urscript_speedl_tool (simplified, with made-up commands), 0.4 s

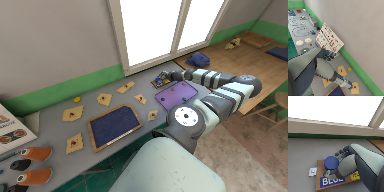R 115 542 558, -61 79 6, 9 0 100, 36, tips 13 6 105, 12 73 105, 6 37 62, -8 34 55. L -399 81 97, 7 56 82, 89 -40 20, 81, tips 13 10 103, 18 -89 104, 3 -89 105, -11 -90 102. Base. Head -50 54. Camera 587, 0 81 59, 100 0 0

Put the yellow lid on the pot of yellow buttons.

right: speedl(in_tool([0.123, -0.058, 0.078, 0.00, 0.00, 0.00]), a=5)
right: rq_move(139)
right: set_thumb([0.000, 0.000, 0.000])
right: set_index([0.000, 0.000, 0.000])
right: set_middle([0.000, 0.000, 0.000])
right: set_ring([0.000, 0.000, 0.000])
left: speedl(in_tool([0.000, 0.000, 0.000, 0.00, 0.00, 0.00]), a=5)
left: rq_move(0)
left: set_thumb([0.000, 0.000, 0.000])
left: set_index([0.000, 0.000, 0.000])
left: set_middle([0.000, 0.000, 0.000])
left: set_ring([0.000, 0.000, 0.000])
set_base([0.000, 0.000, 0.000])
set_head([0.00, 0.00])
